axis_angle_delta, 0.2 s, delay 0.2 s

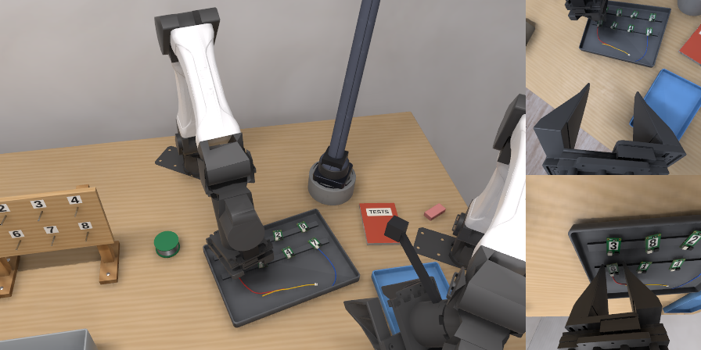R 274 -98 20, 13 20 -97, -82 57 1, 30. L 323 156 151, -14 -59 -80, -78 56 -27, 75. Camera 732 169 795, -64 -29 -71, -41 91 0

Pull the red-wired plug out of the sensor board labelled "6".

right position: 0.1 -0.1 0.0; rotation: 0.34 0.37 0.86 0.2; gripper: 1.2
